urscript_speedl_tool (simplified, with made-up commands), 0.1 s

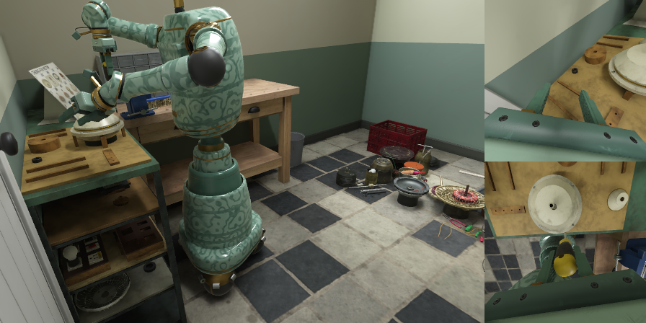R -533 143 1209, -3 100 -1, -68 -1 74, 32. L -535 244 883, -87 47 12, 34 41 85, 56. Base. Camera 1237, -2 42 91, 100 5 0

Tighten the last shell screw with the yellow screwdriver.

right: speedl(in_tool([0.075, -0.157, 0.004, 0.08, 0.03, -2.01]), a=5)
right: rq_move(255)
left: speedl(in_tool([0.000, 0.000, 0.000, 0.00, 0.00, 0.00]), a=5)
left: rq_move(126)
set_base([0.000, 0.000, 0.00])
